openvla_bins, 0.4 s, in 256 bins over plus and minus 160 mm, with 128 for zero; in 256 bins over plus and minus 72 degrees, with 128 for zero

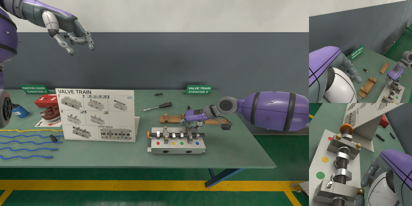R 179 133 549, -4 73 68, -94 -27 23, 9, tips 17 30 106, 18 64 107, 6 44 74, -10 40 66. L -224 -167 315, 49 84 22, -64 52 -57, 25, tips 15 -19 125, 15 -75 125, 6 -43 74, -10 -40 66. Base. Head 0 42. Camera 576, 0 -74 -67

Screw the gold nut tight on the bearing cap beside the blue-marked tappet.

128 128 127 128 126 127 21 128 130 128 128 127 128 128 128 128 128 128 128 128 128 128 128 128 128 66 128 128 128 128 128 128 128 128 128 128 128 128 128 128 128 128 128
